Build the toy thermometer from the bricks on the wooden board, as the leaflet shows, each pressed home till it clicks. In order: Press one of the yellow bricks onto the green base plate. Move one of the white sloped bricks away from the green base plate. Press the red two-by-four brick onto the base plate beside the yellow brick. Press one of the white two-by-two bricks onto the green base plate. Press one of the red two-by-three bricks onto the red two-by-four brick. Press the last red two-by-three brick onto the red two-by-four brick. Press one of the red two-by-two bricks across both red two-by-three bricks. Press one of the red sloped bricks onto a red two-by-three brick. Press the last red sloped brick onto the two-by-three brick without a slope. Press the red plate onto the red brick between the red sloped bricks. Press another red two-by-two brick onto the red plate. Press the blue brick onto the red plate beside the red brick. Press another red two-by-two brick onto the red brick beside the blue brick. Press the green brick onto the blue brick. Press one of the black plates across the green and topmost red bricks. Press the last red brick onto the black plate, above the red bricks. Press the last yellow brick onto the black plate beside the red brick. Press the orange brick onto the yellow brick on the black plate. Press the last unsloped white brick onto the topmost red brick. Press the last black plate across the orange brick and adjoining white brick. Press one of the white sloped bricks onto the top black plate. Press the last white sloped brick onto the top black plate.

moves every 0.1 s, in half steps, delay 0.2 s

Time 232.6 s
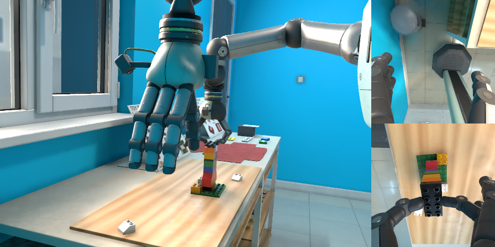C507 R523551528501600499404502526024t500477630i523580644m500519631r477579644e591454541 L498523367500600500535500594126t500576645i523426647m500426647r477426647e519438298

R503518497
R503530499
R503530499
R504526499500500500500
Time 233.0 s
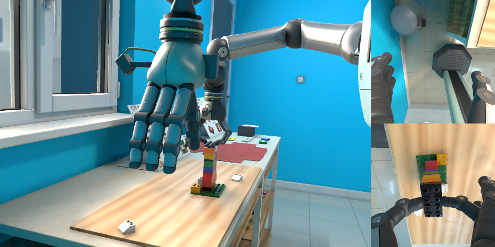C507 R523552528501600499404501527025t500477630i523580645m500519630r477578645e591454541 L498523367500600500535500594126t500576645i523426647m500426647r477426647e519438298

hold
hold
R503512499t500516493i500499500m500475486
R503504499t500506498m500490497
R503502499t500500499i500501500m500500501
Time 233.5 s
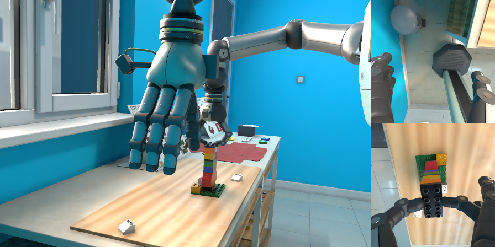C507 R523552528500600500404500527025t500477628i523580645m500520630r477578645e591455541 L498523367500600500535500594126t500576645i523426647m500426647r477426647e519438298

Rt500499499i500501500m500501500
hold
Rt500499500m500502500
Rt500497500m500504500
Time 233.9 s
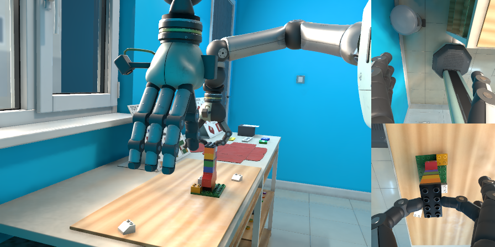C507 R523552528501600499404501527026t500475628i523580645m500519630r477578645e591455541 L497523367500600500535500594126t500576645i523426647m500426647r477426647e519438298

Rt500492502i500507496m500509501r500508496
R503492499t500491501i500512493m500512500r500514493
R503482499t500495501i500517489m500508500r500514492e499488497
R503472499i500515489m500503500r500513491e497482495
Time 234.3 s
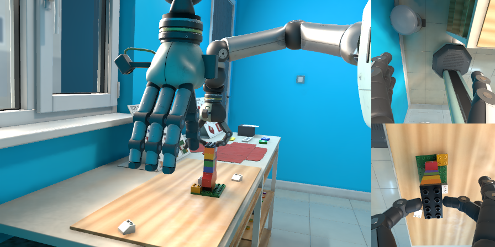C507 R523553528501600499404501526032t500473628i523581644m500523630r477579644e591455541 L498523367500600500535500594126t500576645i523426647m500426647r477426647e519438298

R504470501i500511492r500512491
R515470513500504500500i500507494
R528474530500508500500
R548500554500512500500i500502498r500503497
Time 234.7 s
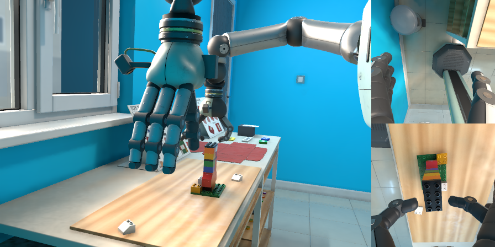C507 R523548528501600499404501527045t500468628i523598633m500530630r477596634e592452541 L498523367500600500535500594126t500576645i523426647m500426647r477426647e519438298

R562532569500514500500
R564552574500516500500
R562560573502518501500e548528514
R558564566502516501500
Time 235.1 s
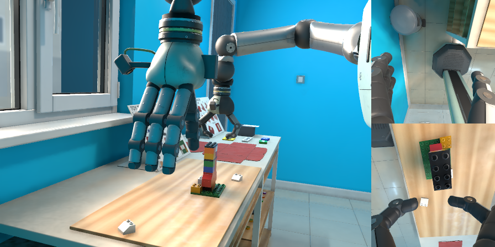C507 R532548539501600499406501534044t500468629i523602630m500530630r477601630e602455544 L498523367500600500535500594126t500576645i523426647m500426647r477426647e519438298

R554566560502516501500
R553572557500518500500e533542509
R548572554500516500500e529546508
R536562539502512501500e517542506
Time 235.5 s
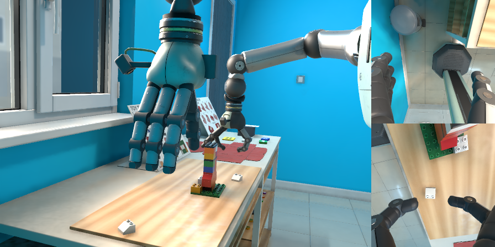C507 R545562554500600500411501546044t500468629i523602629m500530630r477602629e613462547 L498523367500600500535500594126t500576645i523426647m500426647r477426647e519438298

R520548521502508501500
R508524507
hold
hold
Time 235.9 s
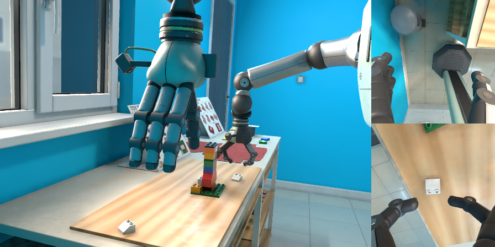C507 R552575563500600499416501554044t500468629i523602629m500530630r477602629e616470548 L498523367500600500535500594126t500576645i523426647m500426647r477426647e519437298

hold
R501520496
R502540494t500503500m500498500
R501542496t500507500m500495500
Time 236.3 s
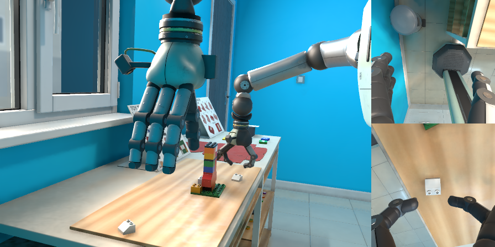C507 R553577563500600500416500555044t500468629i523602629m500530630r477602629e617471548 L498523367500600500535500594126t500576645i523426647m500426647r477426647e519437298

R501532498
R501524498m500495500
R501514498t500503500m500495500
Rt500502500m500495500
